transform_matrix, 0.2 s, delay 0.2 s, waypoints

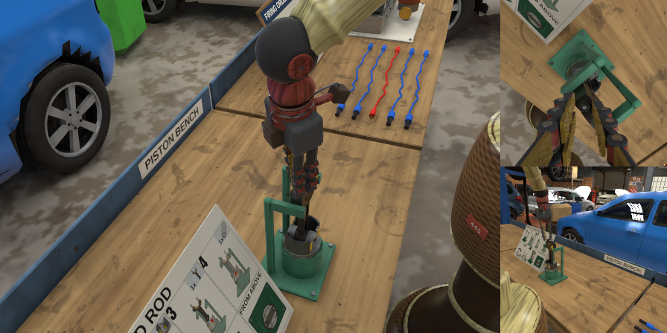R 617 -48 295, -14 -14 -98, 16 -98 12, 21. Base. Camera 845 473 814, -20 -73 -65, -95 30 -5
matrix: 0.976 0.164 -0.141 0.617 0.144 -0.979 -0.141 -0.048 -0.161 0.118 -0.980 0.295; gripper: 0.021
base: 0.000 0.000 0.000

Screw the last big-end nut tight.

matrix: 0.460 0.877 -0.138 0.619 0.867 -0.478 -0.143 -0.051 -0.191 -0.054 -0.980 0.294
